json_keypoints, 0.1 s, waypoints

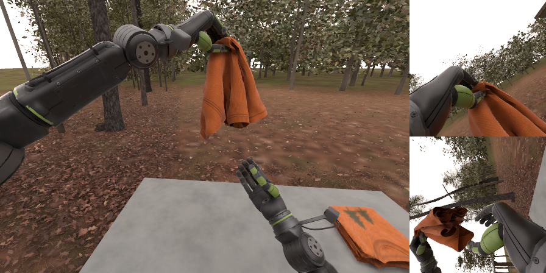R 546 -81 361, 21 61 77, 96 1 -27, 50, tips 15 14 124, 21 79 125, 4 80 125, -13 80 121, -28 82 109. L 621 3 662, 64 -63 -43, -31 30 -90, 0, tips 22 -44 122, 21 -61 128, 1 -50 126, -13 -47 122, -28 -49 109. Base. Head 5 22. Camera 116 8 621, 92 8 -38, 9 -100 0
{"right": {"points": [521.4, -154.0, 269.1, 512.5, -81.2, 370.3, 580.0, -80.8, 351.7], "thumb": [15.1, 14.1, 123.9], "index": [21.0, 78.7, 125.0], "middle": [4.1, 79.5, 125.2], "ring": [-12.6, 79.9, 121.5], "little": [-27.7, 82.0, 109.3]}, "left": {"points": [543.3, 79.0, 712.9, 617.7, 5.9, 652.7, 623.8, -0.1, 670.7], "thumb": [21.7, -44.3, 122.4], "index": [21.4, -60.5, 128.1], "middle": [1.5, -50.0, 125.6], "ring": [-12.9, -47.2, 121.8], "little": [-27.7, -48.6, 109.4]}, "base": [0.0, 0.0, 0.000], "head": [0.088, 0.385]}

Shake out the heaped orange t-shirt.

{"right": {"points": [522.8, -148.1, 270.9, 514.0, -79.1, 374.7, 579.9, -73.4, 353.2], "thumb": [15.2, 13.8, 124.0], "index": [21.0, 78.8, 125.0], "middle": [4.3, 79.8, 125.1], "ring": [-12.6, 79.6, 121.4]}, "left": {"points": [542.8, 79.3, 712.9, 617.5, 6.4, 652.8, 623.6, 0.4, 670.9], "thumb": [22.0, -81.2, 98.6], "index": [18.5, -25.0, 112.0], "middle": [5.4, -38.4, 118.7], "ring": [-12.8, -47.4, 121.8], "little": [-27.5, -49.0, 109.4]}, "base": [0.5, -0.7, 0.001], "head": [0.087, 0.388]}
